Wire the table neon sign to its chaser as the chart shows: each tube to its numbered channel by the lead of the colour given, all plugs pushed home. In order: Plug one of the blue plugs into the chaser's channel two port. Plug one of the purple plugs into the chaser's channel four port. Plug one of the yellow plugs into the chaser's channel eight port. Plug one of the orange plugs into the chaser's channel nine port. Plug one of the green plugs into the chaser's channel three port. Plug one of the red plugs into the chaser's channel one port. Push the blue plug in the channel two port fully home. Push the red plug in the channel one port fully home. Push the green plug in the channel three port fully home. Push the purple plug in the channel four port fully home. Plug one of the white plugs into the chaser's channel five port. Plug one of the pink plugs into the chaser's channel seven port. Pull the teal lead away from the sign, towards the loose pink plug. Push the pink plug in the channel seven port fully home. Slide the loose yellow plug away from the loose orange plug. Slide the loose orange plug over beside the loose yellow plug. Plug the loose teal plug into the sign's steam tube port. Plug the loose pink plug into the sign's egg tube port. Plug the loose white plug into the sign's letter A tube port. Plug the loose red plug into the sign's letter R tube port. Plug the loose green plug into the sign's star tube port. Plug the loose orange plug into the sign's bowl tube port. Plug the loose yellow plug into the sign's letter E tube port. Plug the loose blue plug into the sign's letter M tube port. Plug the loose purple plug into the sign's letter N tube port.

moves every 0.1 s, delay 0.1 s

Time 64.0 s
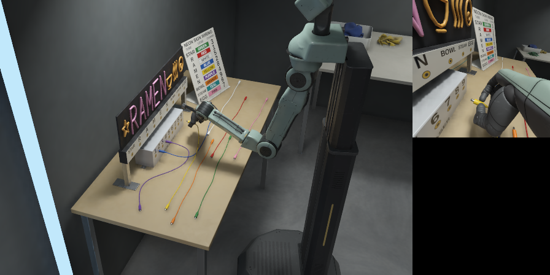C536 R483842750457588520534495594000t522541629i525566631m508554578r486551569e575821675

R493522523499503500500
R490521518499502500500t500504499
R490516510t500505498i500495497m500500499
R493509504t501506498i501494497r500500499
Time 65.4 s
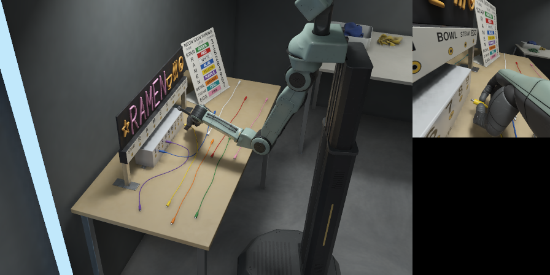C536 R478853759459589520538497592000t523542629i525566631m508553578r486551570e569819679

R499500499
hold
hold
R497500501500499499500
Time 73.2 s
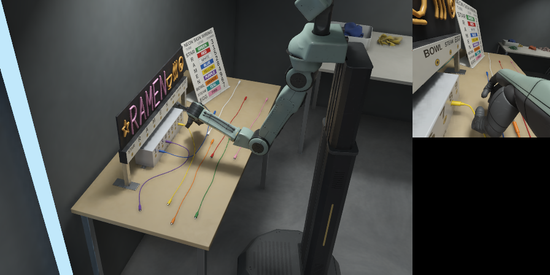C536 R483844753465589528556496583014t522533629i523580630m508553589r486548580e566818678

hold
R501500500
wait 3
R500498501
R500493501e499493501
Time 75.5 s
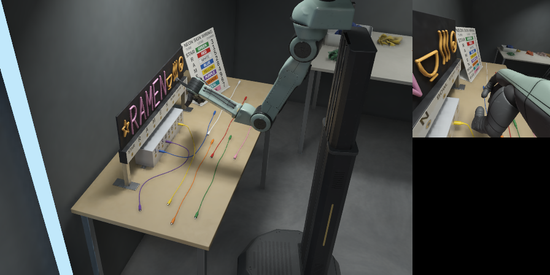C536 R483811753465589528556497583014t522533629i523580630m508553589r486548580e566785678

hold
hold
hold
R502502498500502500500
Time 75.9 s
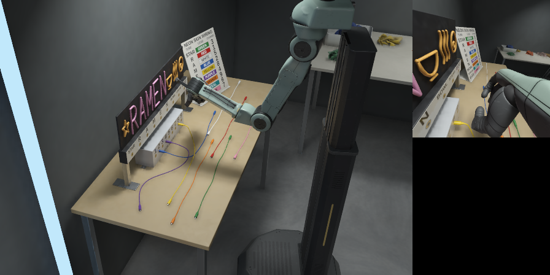C536 R483811753465589528556496583014t522533629i523580630m508553589r486548580e566785678

R505507495500505500500
R510514491500508500500
R515520489500512500500
R518525486501515500500
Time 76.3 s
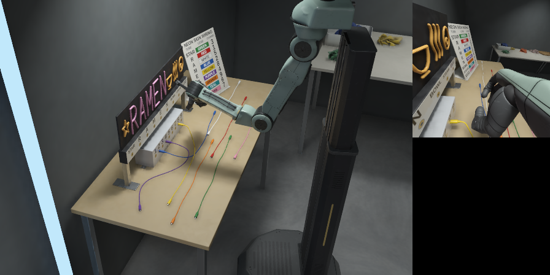C536 R487816751467589531564497577014t522533629i523580630m508553589r486548580e567786677

R519527483501516500500
R520528482500517500500
R520529482500517501500
R521529483501517500500
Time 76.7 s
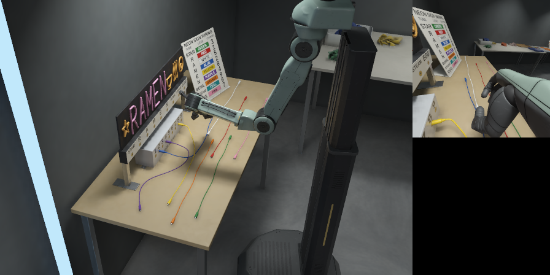C536 R496828744475589539581497558014t522533629i523580630m508553589r486548580e569786674

R521529483500517500500
R519528483500517500500
R519528483500517500500
R517529486500516500500
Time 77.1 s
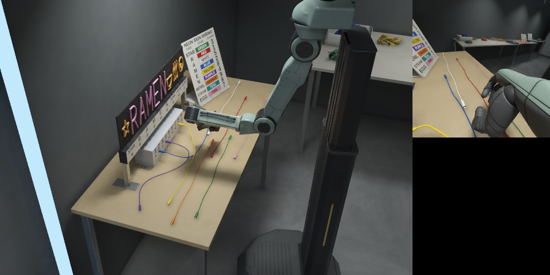C536 R505841737486588546594496535014t522533629i523580630m508553589r486548580e568786672

R515529489500514500500
R510525495500510500500
R506522500499506500500
R503516502499503500500
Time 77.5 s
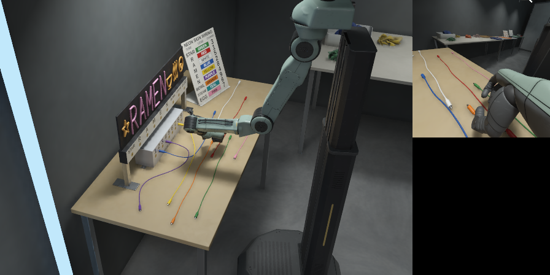C536 R511853733494587549598497517014t522533629i523580630m508553589r486548580e565785673

R500509503
R499504502499500500500
hold
hold
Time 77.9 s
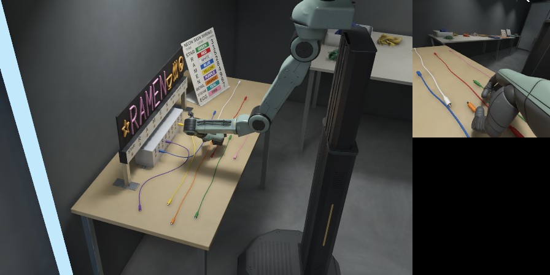C536 R511857734496587548599497515014t522533629i523580630m508553589r486548580e563784674

R500502502
R499504505500501500500
R498507509500502500500
R496509511500502500500
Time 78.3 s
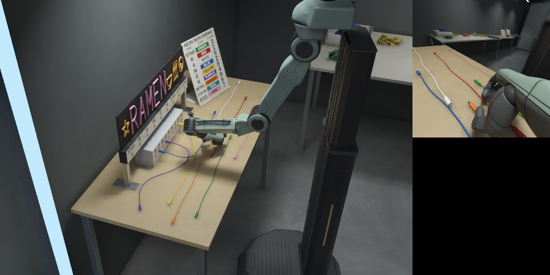C536 R511858736496587548599496514014t522533629i523580630m508553589r486548580e562784675

R496511510500502500500
R497511507
R499510504
R500508501
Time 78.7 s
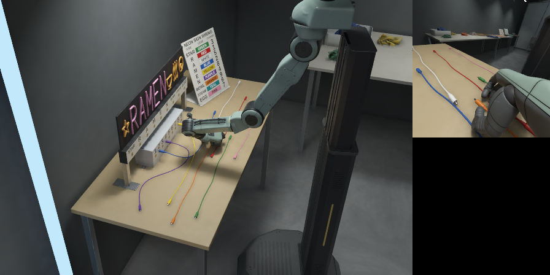C536 R510863739497587549599496512014t522533629i523580630m508553589r486548580e556781678

R501506500
R500503500
hold
hold
R500501501t500501500i500499500
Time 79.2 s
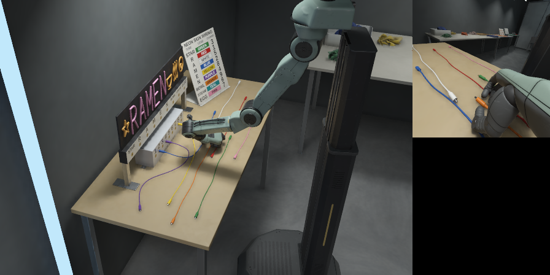C536 R510865740497587549599497512013t523534628i523580630m508553589r486548580e554780679

Rt499504501i500496501
hold
Ri500495500
Rt500502500i501495500
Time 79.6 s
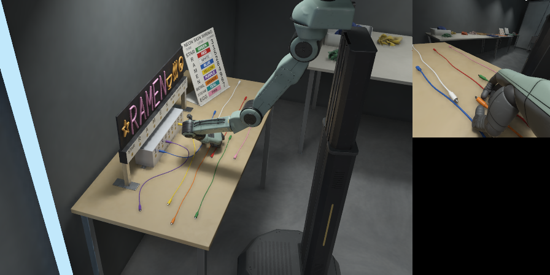C536 R510865740497587549599497512009t523536629i523576631m508553589r486548580e554780679

Rt500502500i501495500
Rt500502500i501495500
Rt499503500i500495500
Ri500495500
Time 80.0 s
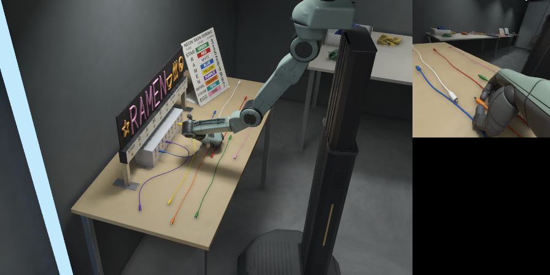C536 R510865740497587548599497512004t523538629i525570631m508553589r486548580e554780679

Rt499503500i500495500
Rt500501499i501497498
Rt500505498i501495497m500500497r500500497
R500501499t500508497i501492496m500500496r500500496
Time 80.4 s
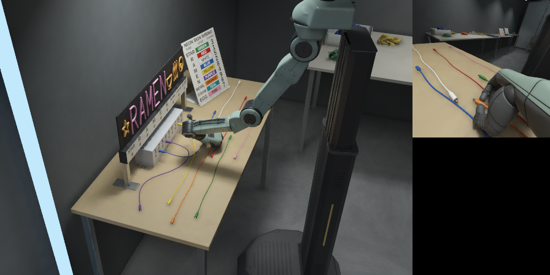C536 R510865740497587548599497512001t523540628i525567631m508553589r486548580e554780679

hold
Ri501493497m500500496r500500496
Rt500507497m500500496
Rm500500496r500500497
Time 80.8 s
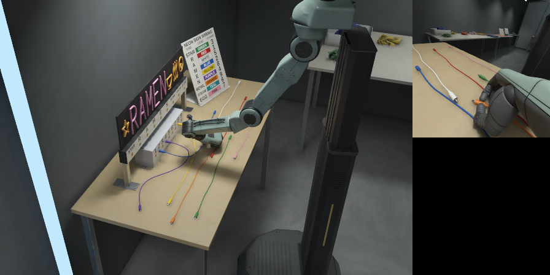C536 R510865740497587548599497512000t523541628i525565631m508553584r486548574e554780679

Rt501508497i502493496m500500496r500501497
hold
Rm500500497r500501497
R500499500i501492496m500500497r500501497
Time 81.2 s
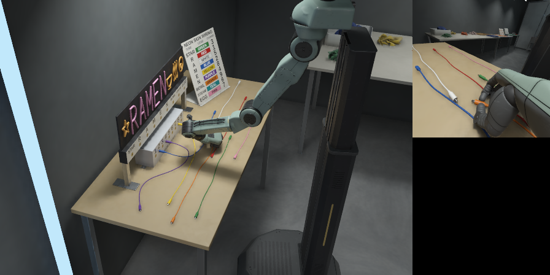C536 R510865739497587548599497512000t523541628i526566631m508553579r486549571e554780679

R500496500
R500490501500499500500t500507498i500493497m500501498r500501498
R500485502500497501500t500504499i500495498r500502499
R500481503500493502500i500496498m500501500r500501500
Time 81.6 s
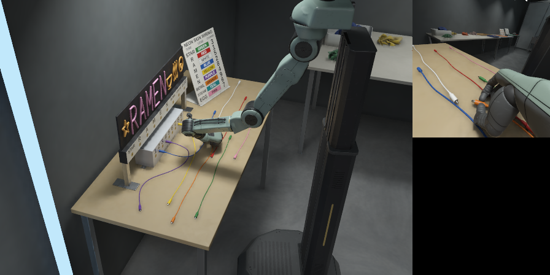C536 R510862740496588548599497513000t522542629i525565631m508554576r486551568e555781679

R499479504499490502500i501495497m500500501
R497478506499487503500t501505498
R495479508499484504500t501506497i501494496
R494482510499483503500t501507497i501493496m500500499r500500499
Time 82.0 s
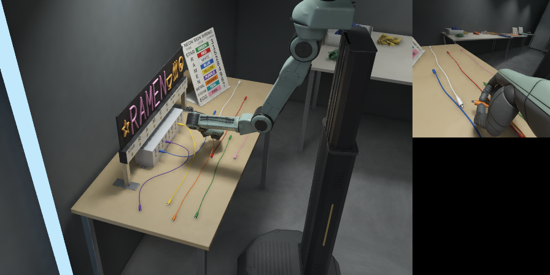C536 R508853742484588545595502530000t522541629i525565631m508554577r486551568e566785675

R492485512499484503500
R490489515498485503500t502508496i502492495
R489492516498485503500t501507497i501493496
R488494516498485503500t501508496
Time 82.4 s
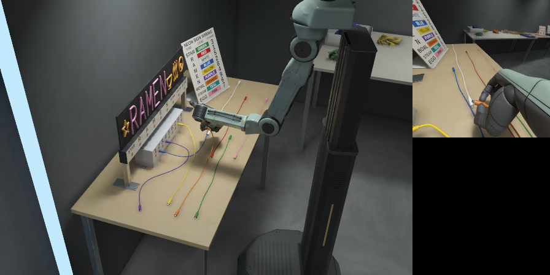C536 R504847747471589536585507552000t522542629i525565631m508554576r486551567e575788674

R487495516498485503500i501492495
R487496517498485503500
R487497518497484503500
R486497519497483503500
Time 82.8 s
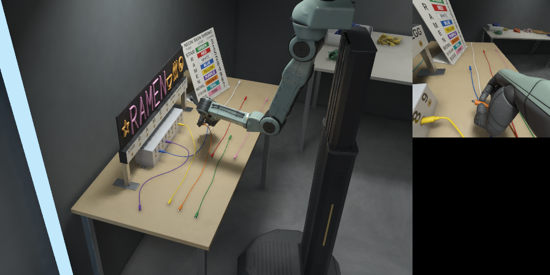C536 R497845754460589524570512570000t522542629i525565631m508554576r486551567e577788675

R485498520497484503500
R485501520496484502500
R485503519496484502500
R484507517497486502500
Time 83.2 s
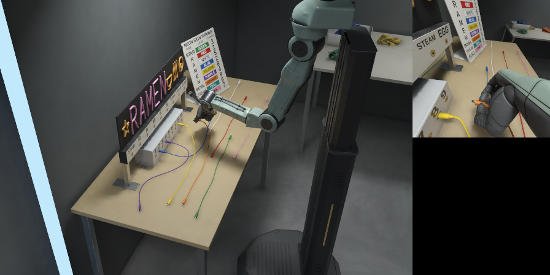C536 R490845762454588508550519584000t522542629i525565631m508554576r486551567e576788679

R484512515498489502500
R485514511499494501500
R487514507499497500500
R490511504
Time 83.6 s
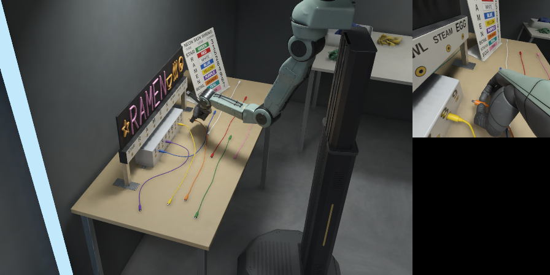C536 R484850768452588498537522590000t522542629i525565631m508554576r486551567e571785686

R494507502
R497504500t501507497i501493496
Rt501504498i501495497
Ri501496498m500500501r500500501
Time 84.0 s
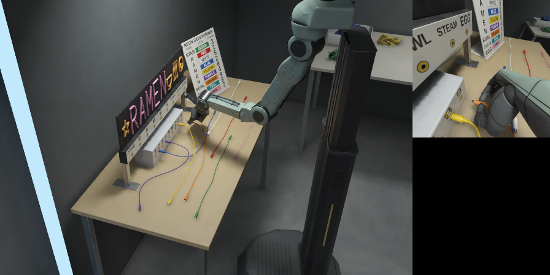C536 R481853769452588498537522590000t522542629i525565631m508554576r486551567e568784688

Rt501504499m500500502r500500502
hold
R497500500
R495499501
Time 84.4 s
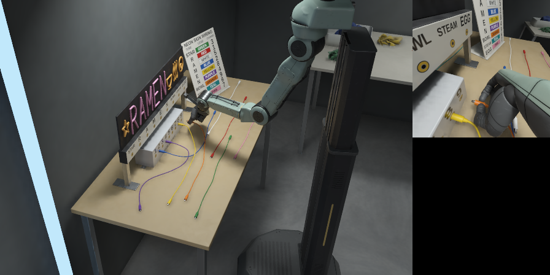C536 R481853769452588498537522590000t522541629i525565631m508554578r486551569e568784688

R491499503500499499500
R488500504
R488500504
R490500503
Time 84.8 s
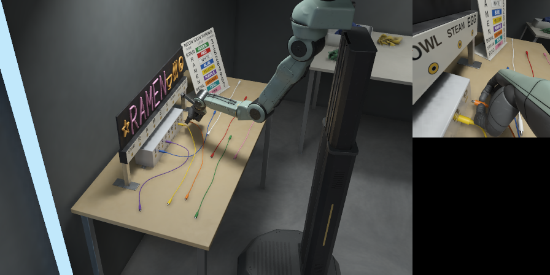C536 R477853770452588498536522590000t522541629i525565631m508554578r486551569e564782690

R493499503500500499500
R495499502
R497500501
R497499501
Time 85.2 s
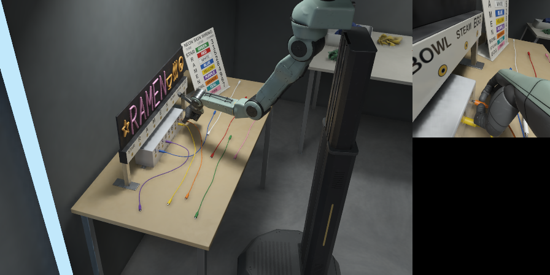C536 R474853771453588497537522590000t522541629i525566632m508554578r486551569e561780692

Rt501504498m500499501r500499501
Rt501505498i501495497m500499500r500499500
Rt501506497i501494496m500500499r500500499
Ri501493496m500501498
Rt502509496i502491495m500501499
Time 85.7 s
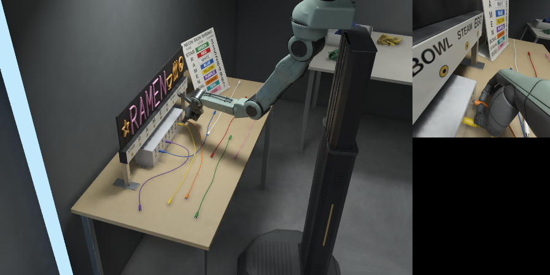C536 R474853771453588497537522590000t522542629i525566632m508553578r486551569e560779693

Rt502515493i503485491m500500501
R497500500t503519489i504481487m500500501
R495499501t503519489m500500499
R494499501t503520489i504479486
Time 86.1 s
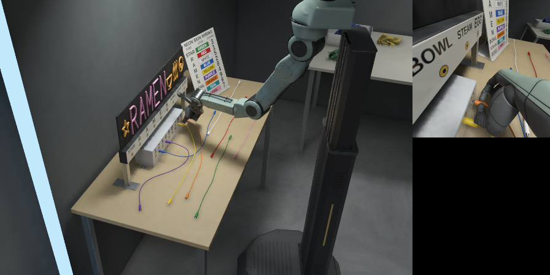C536 R473853771453588497537522590000t521542628i525566632m508554578r486551568e560779693

R493499502r500501499
R492499502
R490498503500499501500
R489498503
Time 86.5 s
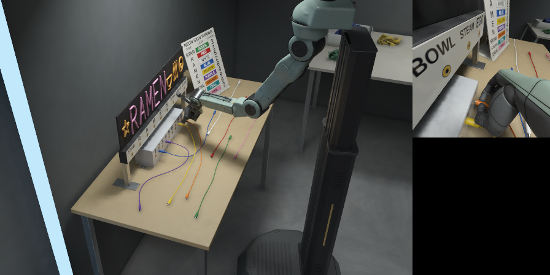C536 R472853771454589497537522590000t520543628i525566632m508554576r486552568e558778694

hold
R491497503
R493497502
R495497501
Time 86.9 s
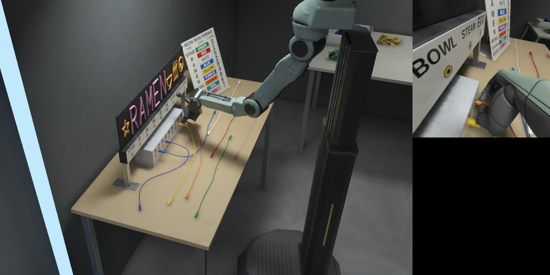C536 R472853771453588497536523590000t519543628i524566632m508554576r486552567e558778694

R496498501
hold
hold
R495497501500500500500
R495497502
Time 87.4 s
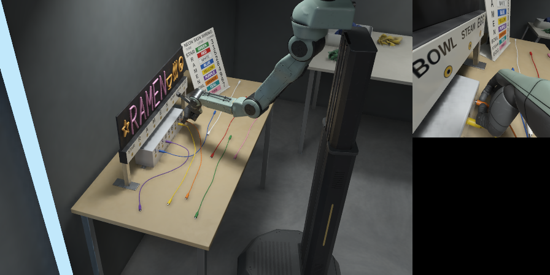C536 R472853771453588497536522590000t519543628i524566632m508554576r486552567e558778694

R494497502
R493496503
R491496503
R489497504
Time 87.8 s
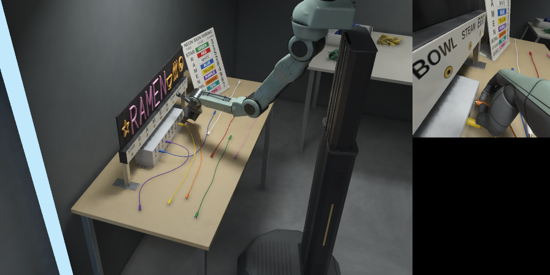C536 R472853772454588497537523590000t518543628i524566632m508554576r486552567e558778694

hold
R492497502
hold
hold
R496499501t503510496i502489494
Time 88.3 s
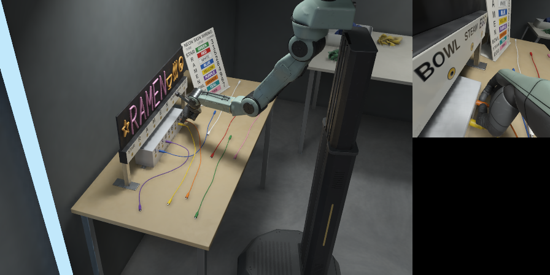C536 R471853772454589497537523590000t518543628i524566632m508554576r486552567e557777695

R499500500t500501500i500499500
R500500499t500499500i500501500
hold
R500501500t500498500i500501500
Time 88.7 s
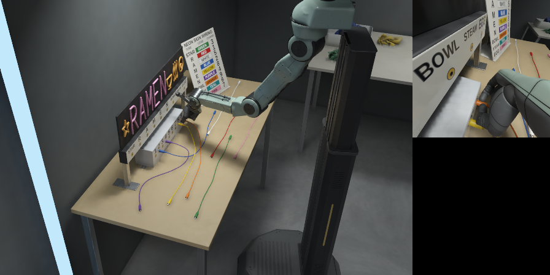C536 R471852772453588497536523590000t518543628i524567633m508554576r486552567e558778694

Rt500498500i500501500
Rt500494500i499505499m500500501r500500501
Rt502491500i499511498m500499506r500498505
Rt503494500i499508498m500498509r500499506
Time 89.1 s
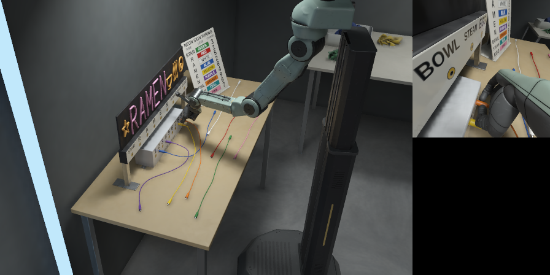C536 R471853772453588497536523590005t518538628i524571632m508554577r486552568e558778694

Rt503499500i499503499m500498509r500499506
Rt502502501i500499500m500500507r500499506
Rt501503500r500498505
Rt501499500i500502500m500501503r500498504
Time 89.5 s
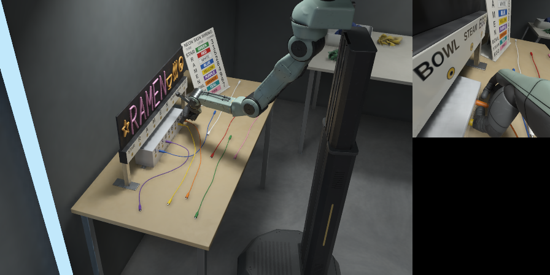C536 R471853772453588497536523590009t521536629i523576631m508552587r486550576e558778694

R500498500
R500496500
R501493500r500500501
R503491499
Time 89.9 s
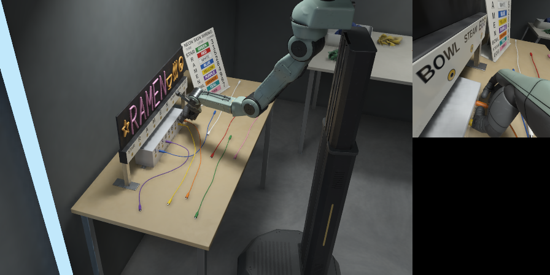C536 R471852772453588497536522591012t522535628i523578631m508553589r486548579e558778694

R507488497500501500500
R512486494501502500500
R520488490501505500500
R525492487502508500500
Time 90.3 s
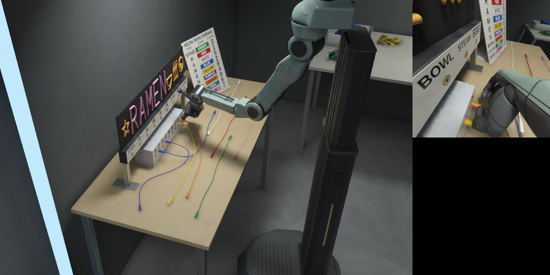C536 R475846770453588499538522590012t522534628i523578631m508553589r486548580e562780691

R528496485503512499500
R529498484503515499500
R528500483503517499500
R528502483503518498500
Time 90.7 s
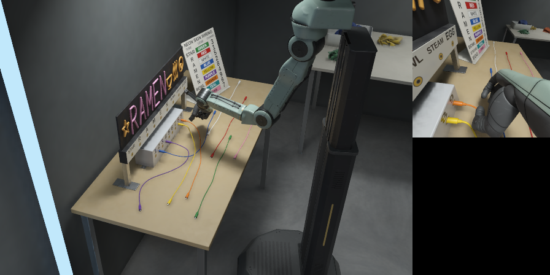C536 R488844764455588512556518581012t522534628i523578631m508553589r486548580e570786683

R528503484503517497500
R527503484503517497500
R526504484503516498500
R525505484503516498500
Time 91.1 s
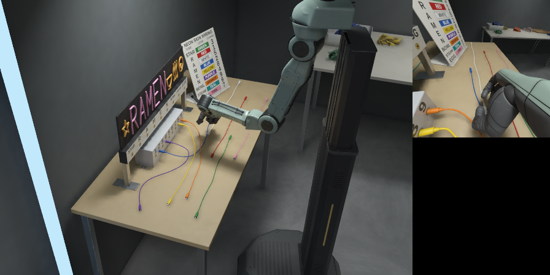C536 R501845758462589527575512565012t522534628i523578631m508553589r486548580e576788677

R524505485503516497500
R524505485502516497500
R524505485502516497500
R524505485502515496500
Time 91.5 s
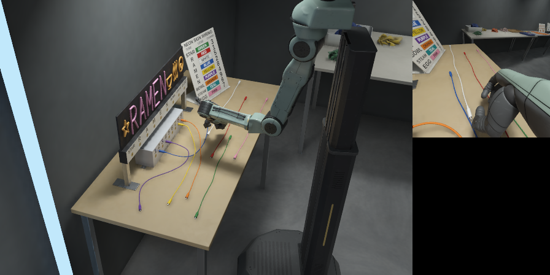C536 R512847752473588539589507545012t522534628i523578631m508553589r486548580e578789674

R524506486502515496500
R524506486502516496500
R524505486501516496500
R524505486501516497500
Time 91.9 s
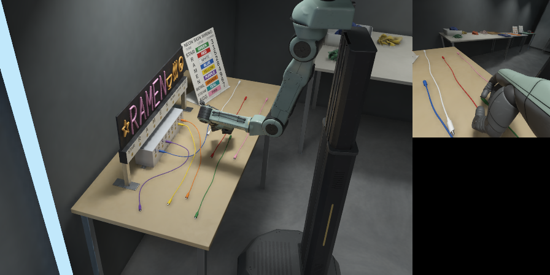C536 R523849746487588546597502523012t522534628i523578631m508553589r486548580e579789673

R522507489501514497500
R519510492500512497500
R513513497500510497500
R507514501500506498500
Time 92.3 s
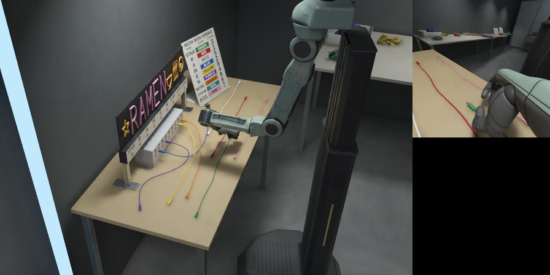C536 R533853741500587549600498503012t522534628i523578631m508553589r486548580e579789673

R503511503
R501508503500501500500
R501504502
R501501501
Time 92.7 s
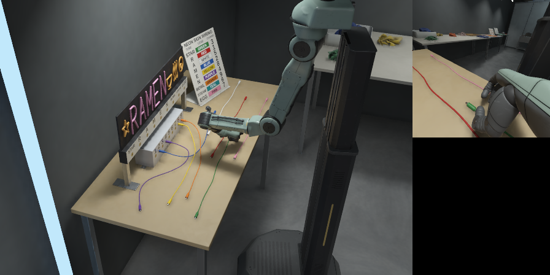C536 R534857743504587549600496499012t522534628i523578631m508553589r486548580e576788675

hold
hold
R500502502
R500504505
R500507509
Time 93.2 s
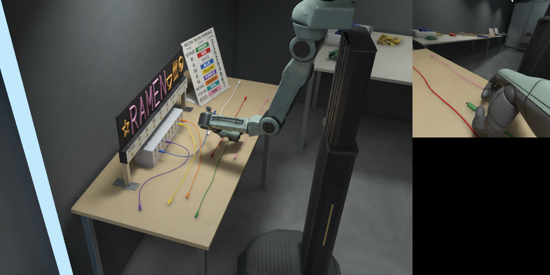C536 R535858743504587549600496499012t522534628i523578631m508553589r486548580e576788675

R500509511
R499510510
R500510507
R500510504
